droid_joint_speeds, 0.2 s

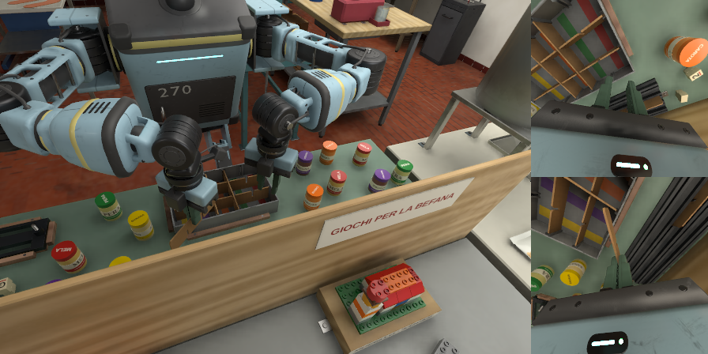R joints 119 23 -93 90 -85 88 -65, 522 -84 113, 0 0 -100, 74 67 0, 1. L joints 116 30 -91 103 92 -89 31, 477 107 102, 1 -1 -100, 67 74 0, 25. Torso joints 433. Base. Camera 917 -95 631, -64 28 -72, 35 94 6

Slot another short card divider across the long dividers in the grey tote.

[0.00, 0.11, 0.04, 0.36, 0.01, 0.04, -0.47, 1.00, -0.03, -0.03, 0.04, -0.39, 0.01, -0.04, -1.08, 0.77, 0.000, 0.000, 0.000, 0.00]
